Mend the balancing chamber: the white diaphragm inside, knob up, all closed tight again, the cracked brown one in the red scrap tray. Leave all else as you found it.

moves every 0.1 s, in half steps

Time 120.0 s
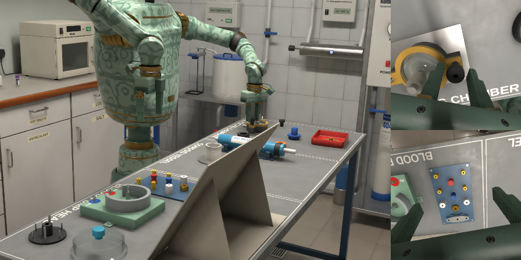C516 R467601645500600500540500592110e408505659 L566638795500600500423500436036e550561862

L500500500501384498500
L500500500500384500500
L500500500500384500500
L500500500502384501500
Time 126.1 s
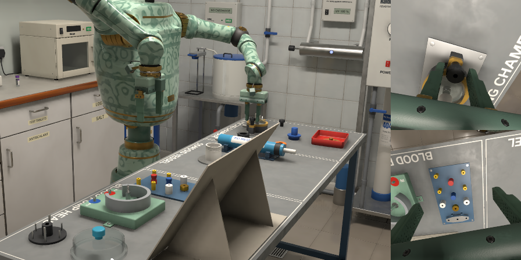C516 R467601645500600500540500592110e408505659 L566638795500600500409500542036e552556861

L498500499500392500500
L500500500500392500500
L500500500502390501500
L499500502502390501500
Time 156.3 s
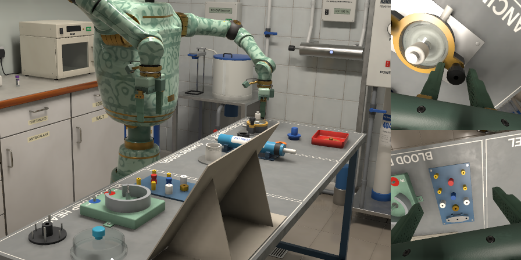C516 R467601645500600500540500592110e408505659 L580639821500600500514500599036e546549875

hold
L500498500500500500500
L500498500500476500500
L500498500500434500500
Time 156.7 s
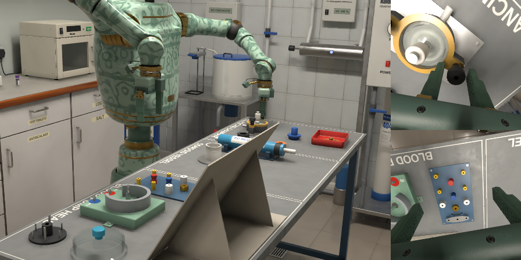C516 R467601645500600500540500592110e408505659 L580639821500600500504500600036e546549875

L500500500500404500500
L500500500501392498500
L499500502501392498500
L500498500500392500500
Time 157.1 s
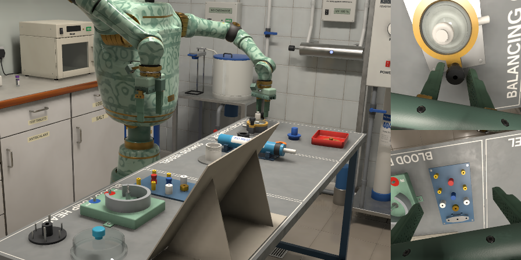C516 R467601645500600500540500592110e408505659 L580639821500600500433500575036e545551876

L500498500500390500500
L500500500500390500500
L500500500501392498500e497506503
L498500501500392500500
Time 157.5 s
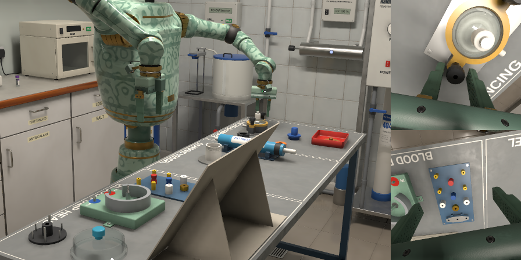C516 R467601645500600500540500592110e408505659 L580639821500600500401500515036e545553877

L498500499500392500500
L500500500502390501500
L500498500502390499500
L500498500501392498500
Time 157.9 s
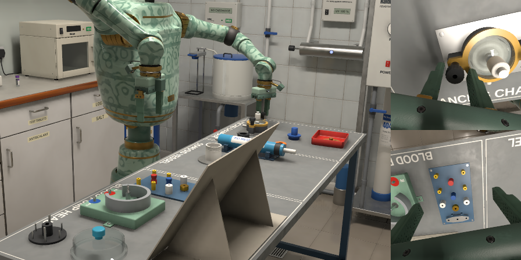C516 R467601645500600500540500592110e408505659 L580639821500600500426500433036e544556878

L499500502500392500500
L500500500500392500500
L500500500500392500500
L498498499501392498500e498506501
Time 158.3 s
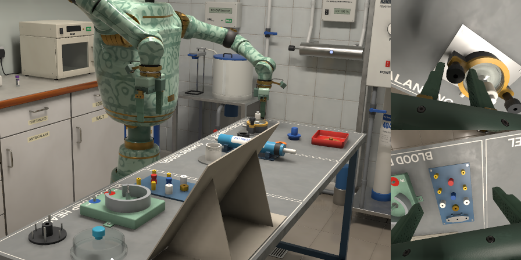C516 R467601645500600500540500592110e408505659 L580639821500600500495500400036e543558878

L500498500502390499500
L500500500502390501500
L500500500500392500500
L500500500500392500500
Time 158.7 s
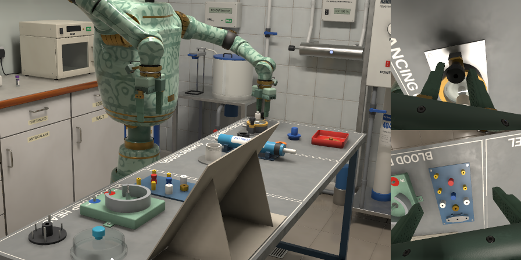C516 R467601645500600500540500592110e408505659 L580639821500600500560500420036e542560879

L498498499500414500500
L498500499500456500500
hold
hold
hold
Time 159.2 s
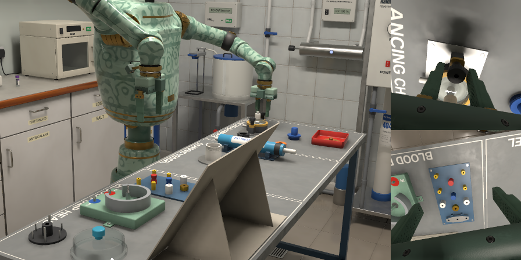C516 R467601645500600500540500592110e408505659 L580639821500600500586500449036e541562879

L500498500500500500476
hold
hold
hold
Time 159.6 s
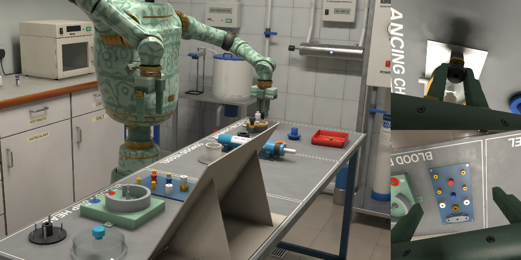C516 R467601645500600500540500592110e408505659 L580639821500600500586500449025e541562879

L499500502500522500500
L499500502500560500500
L499500502500588500500
L499500502500598500500
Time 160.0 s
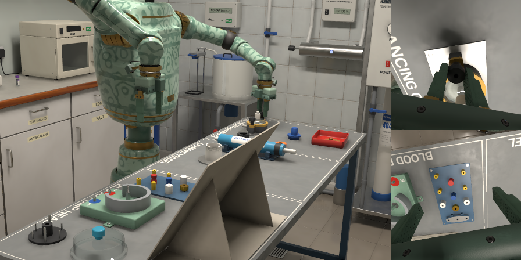C516 R467601645500600500540500592110e408505659 L580639821500600500555500416025e542561879

L500500500500600500500
L500500500500600500500e507482498
L500500500499600502500
L500500500499600502500
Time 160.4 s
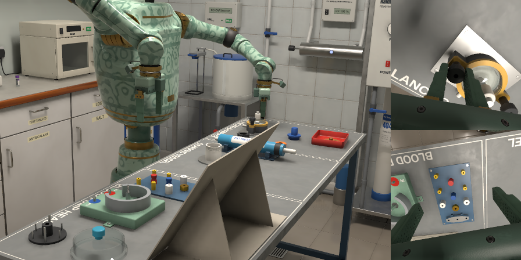C516 R467601645500600500540500592110e408505659 L580639822500600500486500401025e543558878

L500500500498600501500
L498500499498598501500
L498500499498598501500
L499500498498600501500
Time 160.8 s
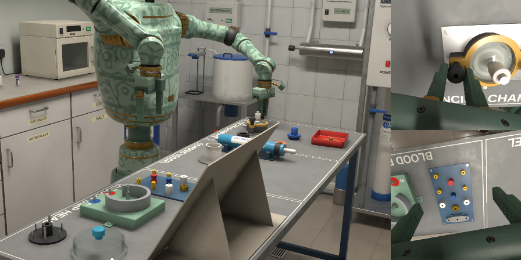C516 R467601645500600500540500592110e408505659 L580639822501600501424501435025e544556878

L499500498498600501500
L499500498498600501500
L499500498499586502500
L497500497499562502500
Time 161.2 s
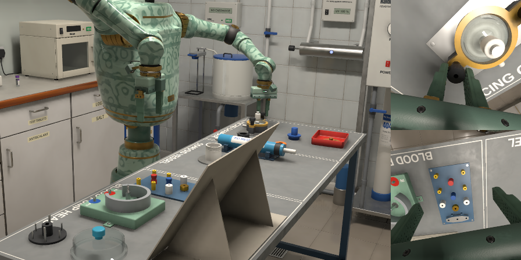C516 R467601645500600500540500592110e409505659 L580639822501600501400501494025e544554877

L497500497499546502500
L497500497499540502500
L497500497499538502500
L497500497499538502500
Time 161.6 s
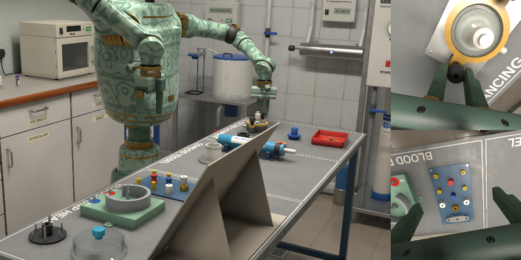C516 R467601645500600500540500592110e408505659 L580639822501600500403501522025e544553877

L497500497499538504500
L497500497499540504500
L496500499499534502500e503492497
L496500499499524502500
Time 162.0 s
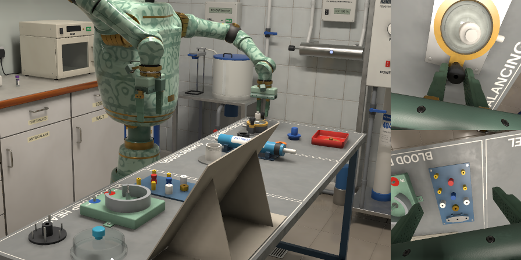C516 R467601645500600500540500592110e408505659 L580639821500600500411500546025e545552877

L496500499500516500500
L498500499500514500500
L498500499499514502500
L498500501499514502500
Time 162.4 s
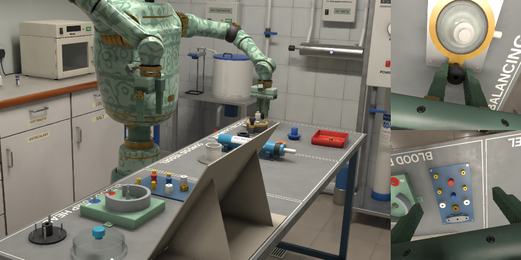C516 R467601645500600500540500592110e408505659 L580639821500600500416500555024e545552876

L498500501500518500500
L498500501500528500500
L498500501500532500500
L498500501500526500500
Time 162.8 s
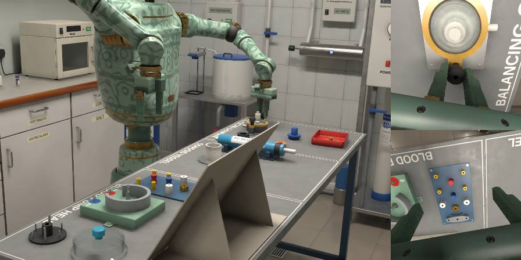C516 R467601645500600500540500592110e408505659 L580639821501600500425500567024e545551876

L498500501500518500500
L498500501499514502500
L498500501499514502500
L498500501500516500500
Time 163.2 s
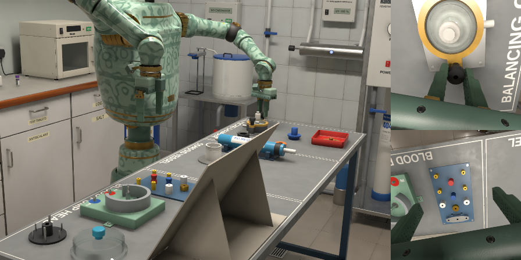C516 R467601645500600500540500592110e408505659 L580639821500600500433500575024e545551876

L498500501502516501500
L500500500500498500500
hold
hold
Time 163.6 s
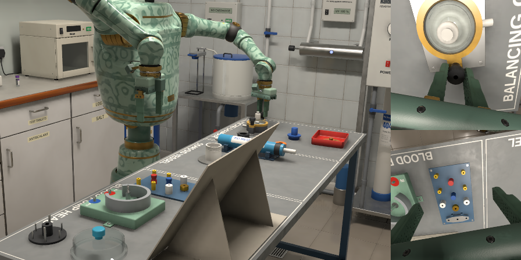C516 R467601645500600500540500592110e408505659 L580639821500600500435500576024e545551876

hold
hold
L499498502500498500520
hold
hold
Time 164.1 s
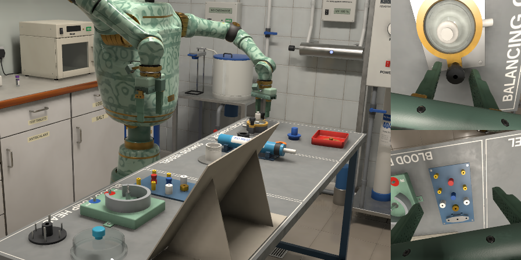C516 R467601645500600500540500592110e408505659 L580639822500600500434500575044e545551876

L500500500
hold
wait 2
L498478499500486500500
L498452499500470500540
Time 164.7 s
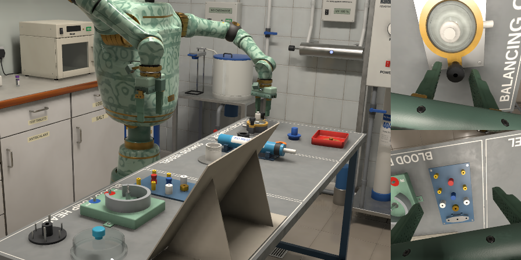C516 R467601645500600500540500592110e408505659 L580636821500600500429500571044e545551877

L498420499502450501540
L496400499502434501540
L488386499500420500535
L476384497500412500500
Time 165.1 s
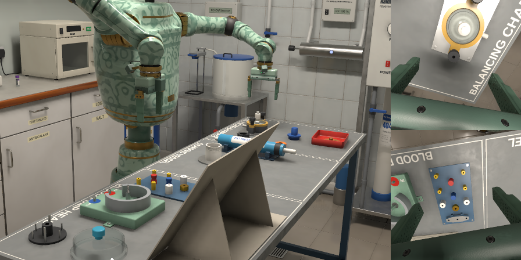C516 R467601645500600500540500592110e408505659 L578615821501600500404501528109e543544881

L460400493502414501500
L451428490502424501500
L453460490499446502500
L462486495499468502500
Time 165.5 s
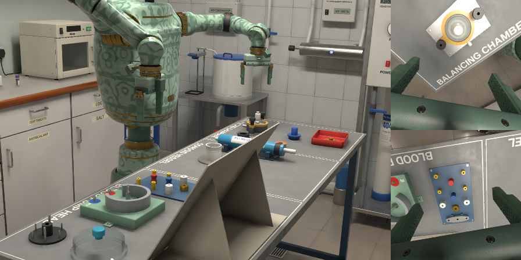C516 R467601645500600500540500592110e408505659 L569602819500600500402500481109e540540885

L478498498499486502500
hold
L500500500500500500500
hold
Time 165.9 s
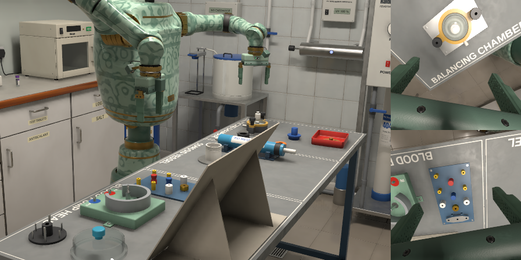C516 R467601645500600500540500592110e408505659 L567602819500600500403500478109e539541886

hold
hold
hold
hold
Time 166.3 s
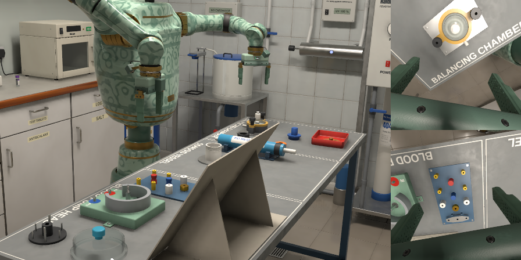C516 R467601645500600500540500592110e408505659 L567602819500600500403500478109e539541886

hold
hold
hold
hold
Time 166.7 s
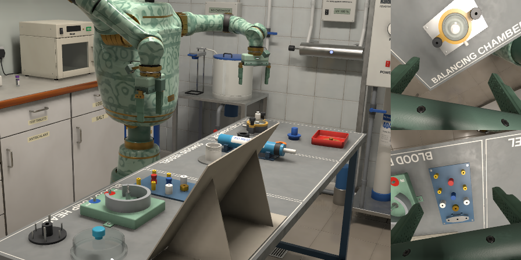C516 R467601645500600500540500592110e408505659 L567602819500600500403500478109e539541886

done
